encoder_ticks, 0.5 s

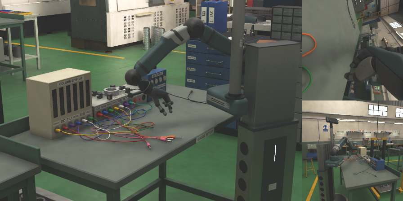R joints -76 50 82 99 138, 147 401 88, -48 -24 -85, 32 -94 9, 12, tips 15 28 125, 15 65 126, 6 44 75. Torso joints 665. Base. Camera -1701 1440 767, 85 -44 -28, -46 -89 0
1182,2621,2986,3170,3615,12,15,28,125,15,65,126,6,44,75,665,0,0,2048

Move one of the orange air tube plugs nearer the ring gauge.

1021,2701,2863,3213,3609,12,15,28,125,15,66,126,6,44,75,665,0,0,2048
